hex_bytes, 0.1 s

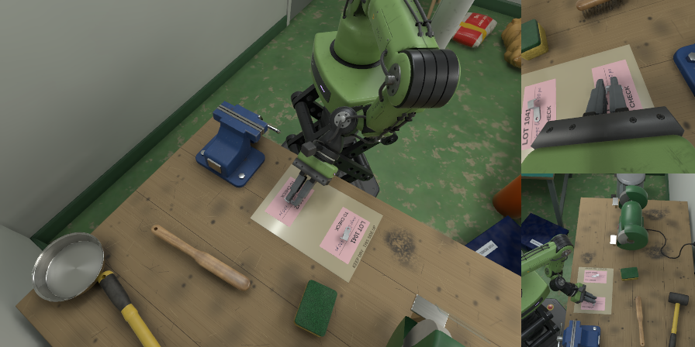R 84 660 328, -51 63 -59, -76 0 65, 12. Camera 688, 0 85 52, 100 0 0

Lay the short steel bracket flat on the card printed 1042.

800800800800800800A97
